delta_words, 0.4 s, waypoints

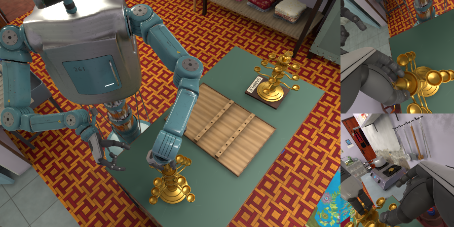R -215 796 335, 90 42 -11, -12 0 -99, 42, tips 15 7 125, 15 86 126, 6 43 73. L -65 836 317, 37 92 -11, 88 -39 -28, 29, tips 15 -24 124, 25 -68 126, 6 -70 125. Base. Camera 1939, -5 84 54, 100 7 0

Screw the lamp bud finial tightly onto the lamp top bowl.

R right 23 down 6 near 3 tipaway 0 open 6t500496500i500504500m500500501 L near 1 ccw 52 tipleft 1 open 1t500500500i499499500m500500500 B500500500
